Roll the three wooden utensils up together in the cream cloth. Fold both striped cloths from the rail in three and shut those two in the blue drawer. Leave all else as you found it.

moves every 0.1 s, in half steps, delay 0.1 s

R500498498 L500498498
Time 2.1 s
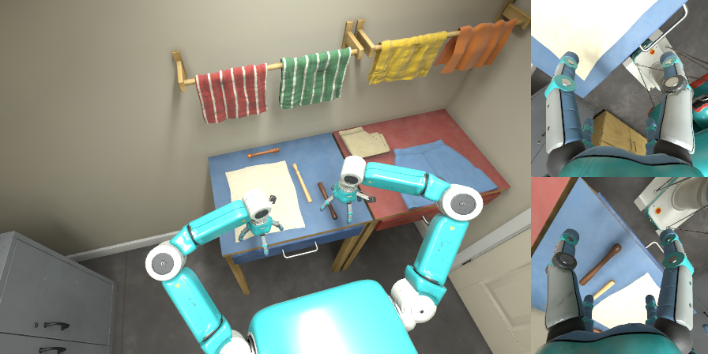C556 R561734374501600501403501475126t500427623i572500623m500572623r428500623e627678344 L488732346500600501597499525126t500573623i573500623m500427623r427500623e425691311

E490495
E466482
E433464
E401447
E380436
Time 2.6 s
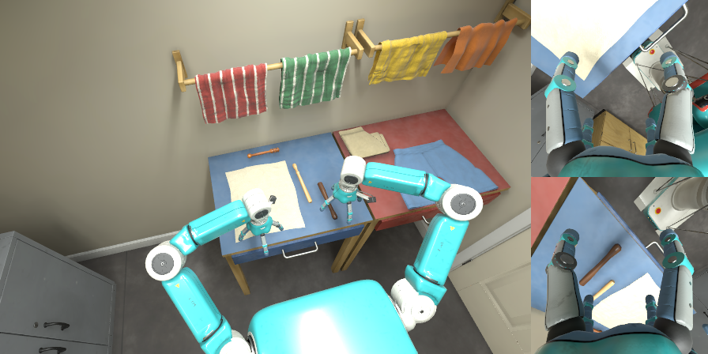C556 R561734374501600501403501475126t500427623i572500623m500572623r428500623e627678344 L488732346500600501597499525126t500573623i573500623m500427623r427500623e425691311

E376434
E389440
E417456
hold
hold
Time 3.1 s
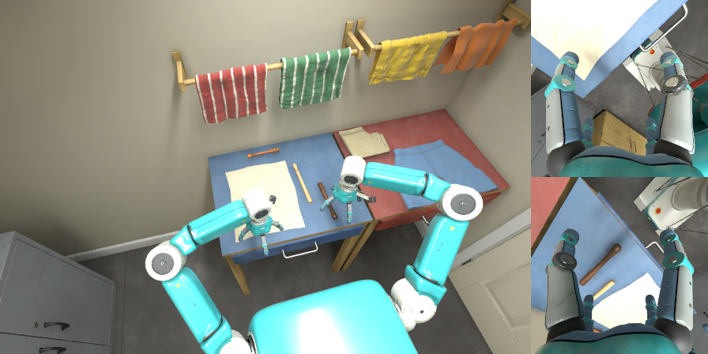C556 R561734374501600501403501475126t500427623i572500623m500572623r428500623e627678344 L488732346500600501597499525126t500573623i573500623m500427623r427500623e425691311

hold
hold
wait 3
E505499
E525499
E556500
